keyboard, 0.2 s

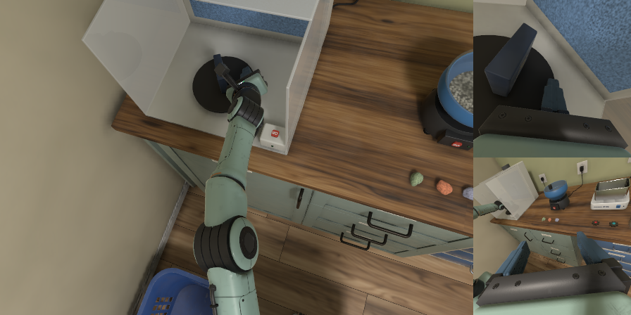R 524 575 -179, -24 40 88, 97 16 19, 94. L -72 776 525, -2 54 84, 90 -35 25, 0. Camera 1657, -12 93 34, 99 13 0

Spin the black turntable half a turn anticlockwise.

L> a2 w5 q1
